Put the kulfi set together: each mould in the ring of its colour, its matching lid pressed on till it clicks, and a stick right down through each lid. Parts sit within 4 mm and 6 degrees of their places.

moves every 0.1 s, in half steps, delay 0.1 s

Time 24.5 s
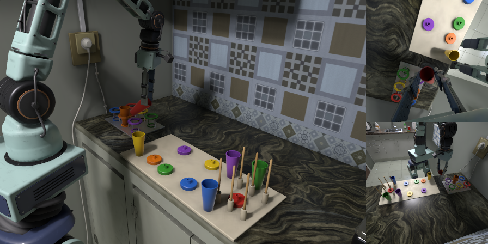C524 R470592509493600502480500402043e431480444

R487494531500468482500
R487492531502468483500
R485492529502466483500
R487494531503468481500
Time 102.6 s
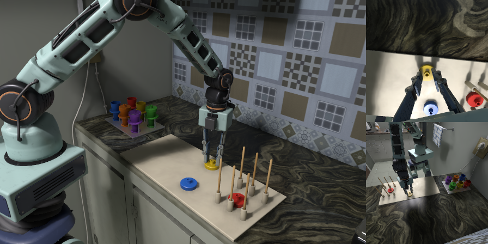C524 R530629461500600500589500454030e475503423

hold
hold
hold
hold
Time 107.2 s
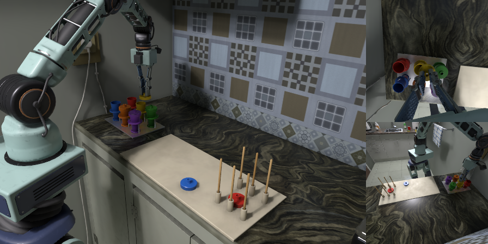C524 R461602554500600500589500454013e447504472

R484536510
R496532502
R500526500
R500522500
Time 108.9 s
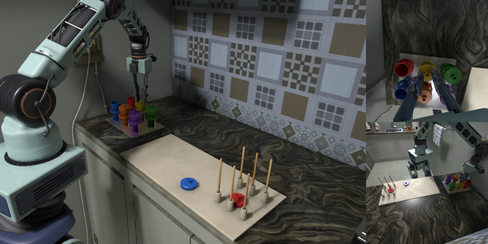C524 R457611557500600500589500454025e446507477

R500476500
R501448498
R505430494e498478480
R522432469
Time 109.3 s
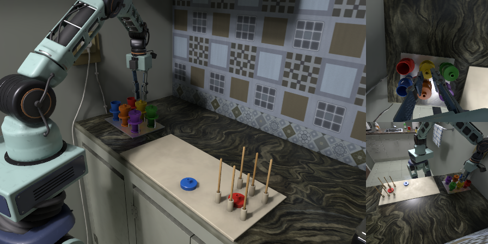C524 R457606557500600500589500454026e445505475

R541452437
R552470418500502500500
R554486412497504500500
R556498411497504500500
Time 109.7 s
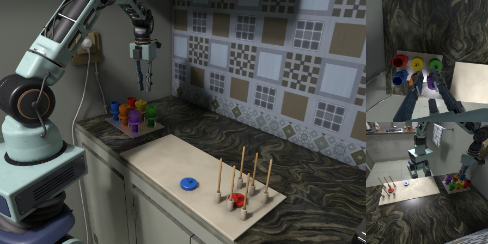C524 R464594545500600501588500453026e446496464

R557502412500504500500
R556504411500506500500
R554506412499508502504
R557510412497508500500e509484450
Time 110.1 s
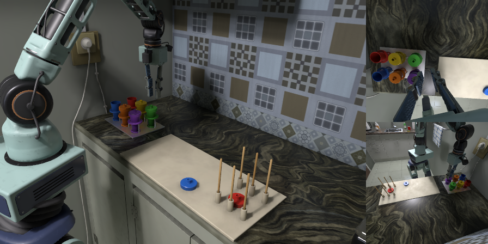C524 R476594525500600501587500450026e447488450

R558512410498508499500
R554512412500508500500
R554512412499508502500
R557512412497510500500
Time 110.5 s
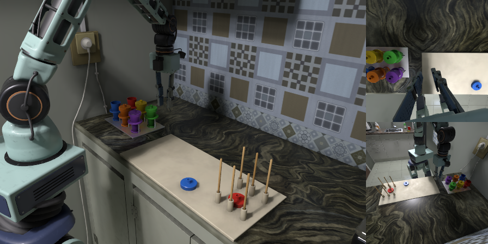C524 R488596505500600501583500445030e448485439

R554514412498510499500
R554516412500508500500
R554516412500508500500
R557518412498510499500
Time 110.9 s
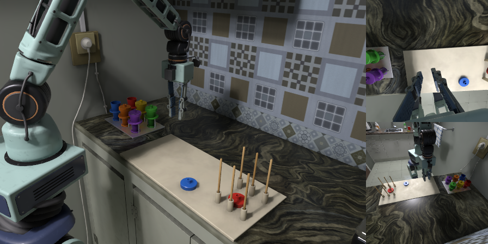C524 R500599486500600501580501439030e449483432

R557518412498510499500
R556518413500510500500
R557520412500508500500e526512464
R554520412498508499500e527514465
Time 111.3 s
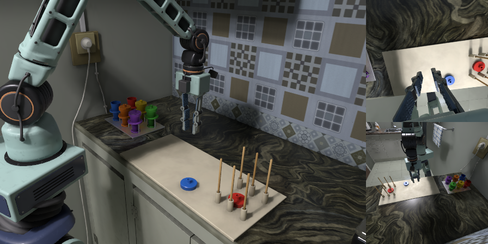C524 R513603466500600501575501434030e452484425

R556520411498508499500
R554520415500506500500
R556524413500506500500
R556524413498506499500
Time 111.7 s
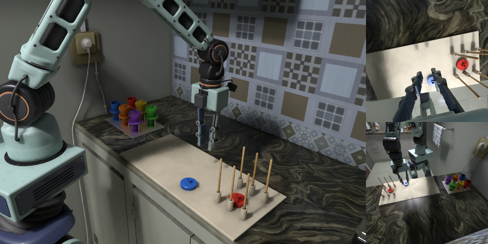C524 R525608447500600501571501430030e459488417

R554524415498506499500
R553526416
R551528420
R543526431498502499500
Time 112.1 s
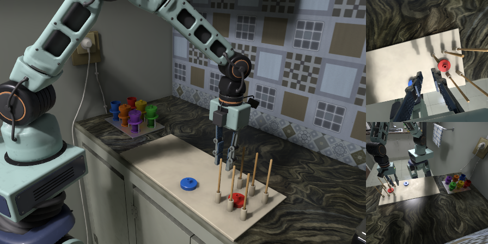C524 R536613428499600500568501427030e466494410

R533522446
R522518469
R513514482
R505508494
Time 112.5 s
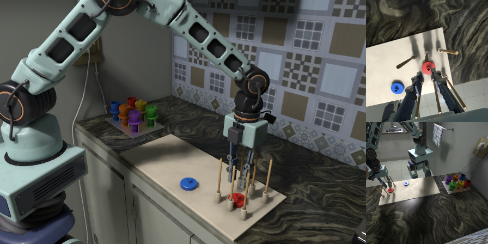C524 R544618416499600500568500426030e472500405

R501502498
hold
hold
R499510502
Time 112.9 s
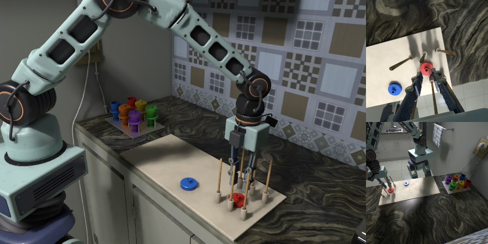C524 R544620415500600500568500427030e472501405

R497522503
R499536502
R500544500
R500536500
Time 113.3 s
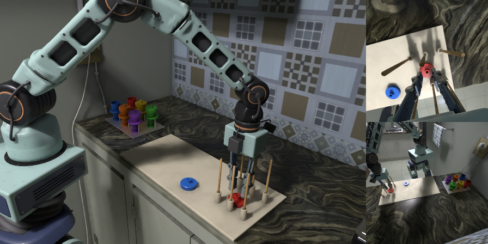C524 R544625415500600500568500427030e474502405

R499522502
R500508500501500498500
hold
hold
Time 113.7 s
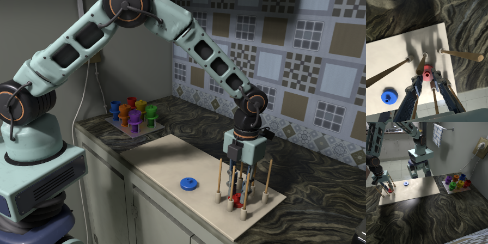C524 R544629415500600500568500426030e476505405

R500500500500500500480
hold
hold
hold
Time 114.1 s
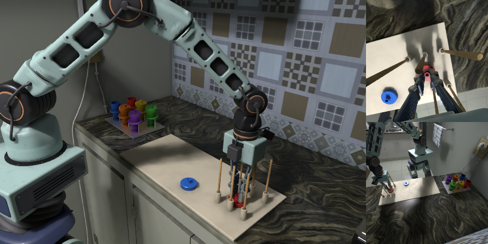C524 R544630415500600500568500426014e476505405

hold
hold
R500488500e495496493
R500474503e490488494
R491452513
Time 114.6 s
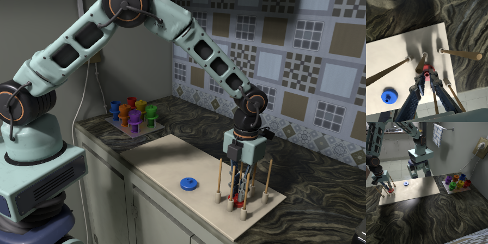C524 R544629415500600500568500426014e476504404

R480438533
R464438554
R454448572
R450458583499498502500
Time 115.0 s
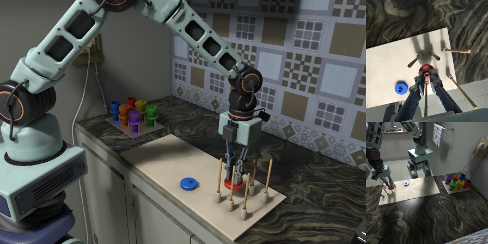C524 R540617422501600500568500426014e469496408

R446464588500496503500
R442470590500494503500
R443476588502494501500
R444478589500494500500
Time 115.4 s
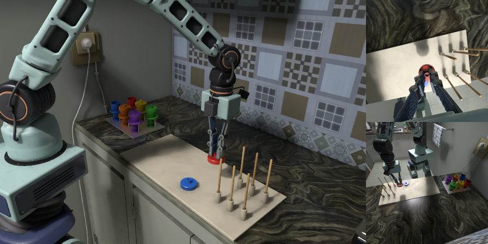C524 R528608441500600500570500428014e460489416

R444480589500494500500
R444482589502494501500
R444484589502492501500e482492524
R444484589502492501500e485494524
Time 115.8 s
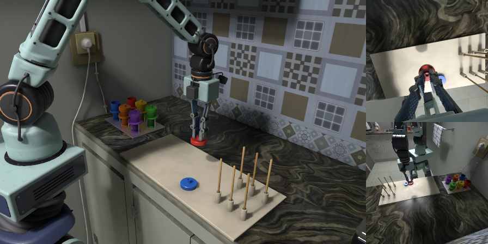C524 R516604461501600500573499432014e453485424

R442486592502492501500e485496530
R442488592500490500500e488498532
R444488589500490500500
R444490589502492501500
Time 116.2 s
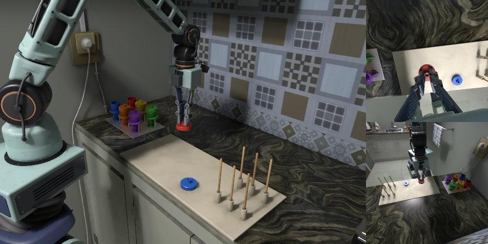C524 R504601481500600500577500437014e450484430

R446490591502492501500
R443492591500490500500
R442494592500490500500
R443494591500492500500
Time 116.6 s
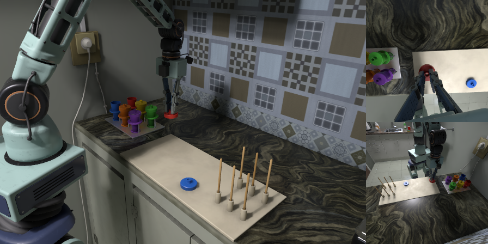C524 R492598501500600500582500442014e449485438

R444494589502492501500
R443494591502492501500
R442496592502492501500
R443498594501492498500
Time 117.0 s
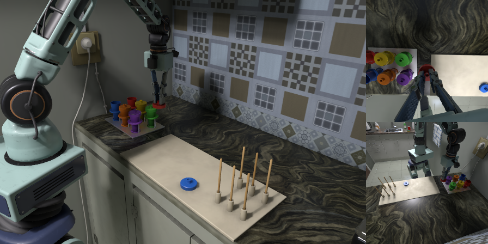C524 R479597521500600499585500447014e448489449

R445498592501494498500
R443498591502494501500e497536558
R443500591502494501500e496542560
R444504589
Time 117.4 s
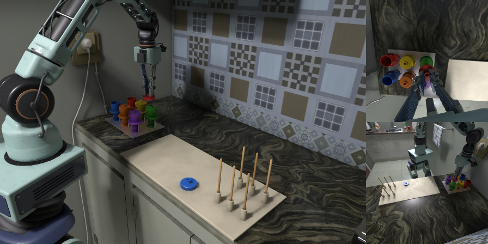C524 R467597542500600499588500452014e447496463

R446506588501498498500
R453508576
R462508560
R476510537
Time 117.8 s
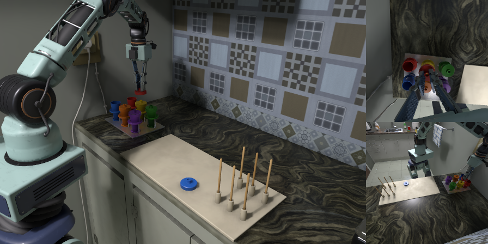C524 R456598561500600499589499454014e443506477

R489510519
R498506509
hold
hold
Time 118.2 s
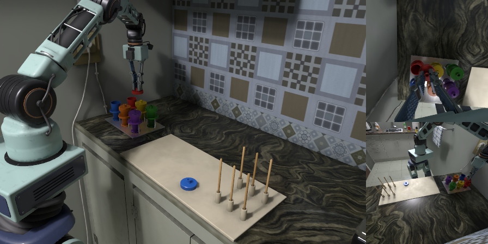C524 R452600566500600500589500453014e441510481

hold
R489504507
R480508514
R468520522500498500500
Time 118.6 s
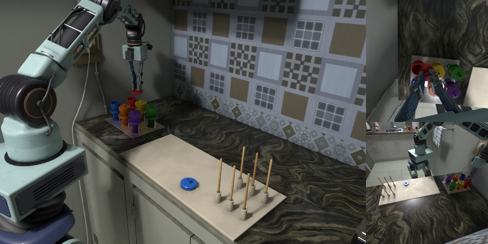C524 R451600567500600500589500454014e441510482

R461530527
R469536521
R485536511
R496532502
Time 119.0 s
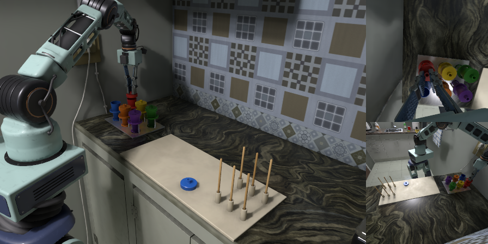C524 R444607572500600500589500454014e438515487

R500528500
R500524500
R498524499
R500532497
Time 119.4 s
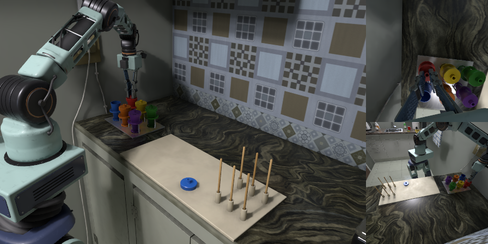C524 R444611572500600501589500454014e438517488

R500536497
R500536497
hold
hold
R500518500
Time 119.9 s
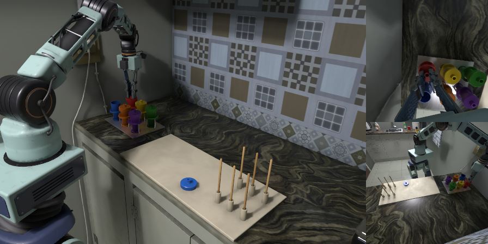C524 R444611572500600501589500454014e438517488

R500502500497500500512
R500500500
hold
hold
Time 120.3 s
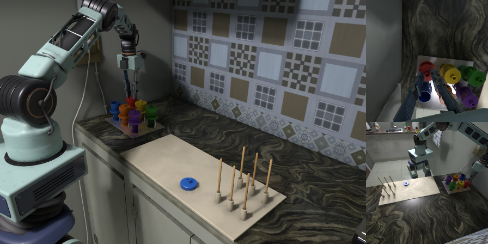C524 R444611572500600500589500454026e438517488

R500500500
R500490500
R500474500
R500448500e502486491
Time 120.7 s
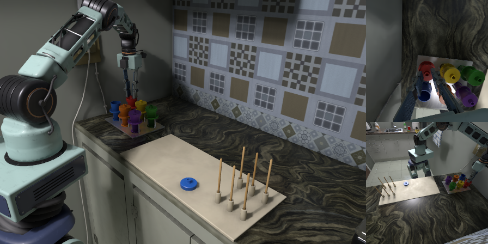C524 R444610572500600500589500454026e438516488

R502430494
R517432467
R532450435
R542470415503500500500
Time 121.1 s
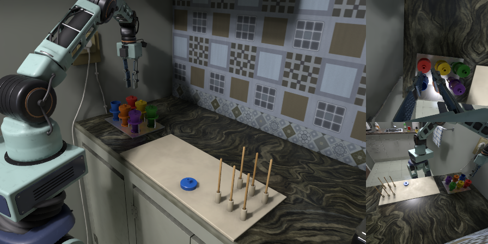C524 R446596567501600500589500454026e438510483

R545486407
R545496404504502498500
R545502404505502497500
R546506403505500497500
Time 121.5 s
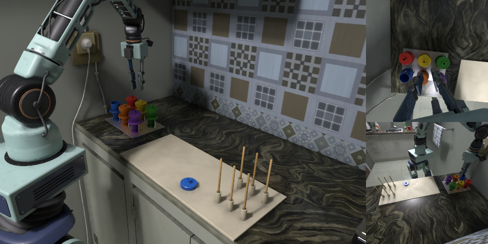C524 R456594547502600504589500454026e442495465

R545508404505500497504
R545510407507502495500
R545512407510502495500
R545514407510502495500
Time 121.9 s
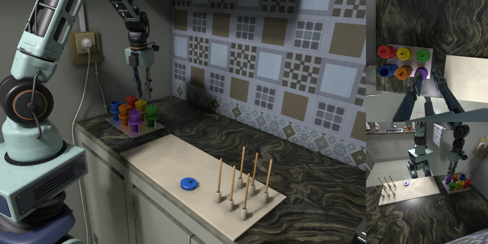C524 R466595526505599511588500453030e439484448

R545514407508502494500
R545514407508500494500
R545516407510500495500
R545518407510502495500
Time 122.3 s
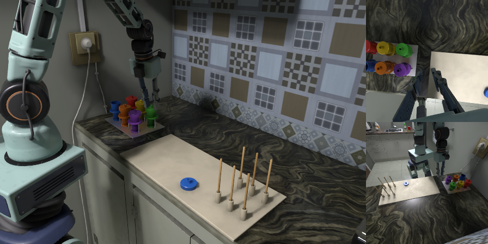C524 R475599505510598518588500452030e434477434

R545518407511502493500
R544518406511502493500e489492454
R544520406510502495500
R545520407508500494500
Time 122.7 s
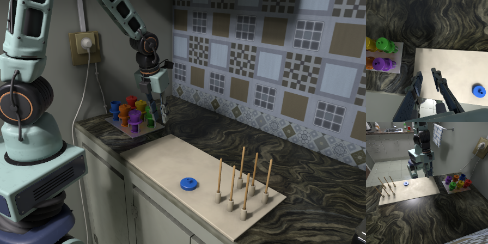C524 R485603485514595527587501451030e430475423

R545522407508500494500
R545522407507500495500
R545522407507500495500
R545524407507502495500
